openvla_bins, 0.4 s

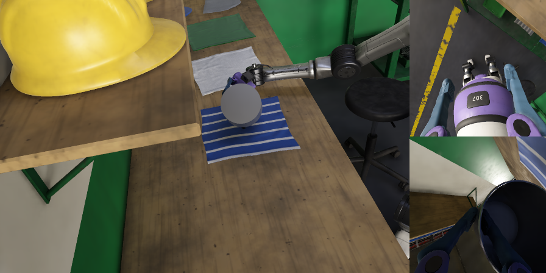R 79 -145 1184, -55 42 -72, 73 66 -18, 2. L 651 -81 711, 16 74 65, -76 -32 56, 100. Camera 812, -16 -74 -65

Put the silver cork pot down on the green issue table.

125 127 111 148 120 116 0 128 128 128 128 128 128 255
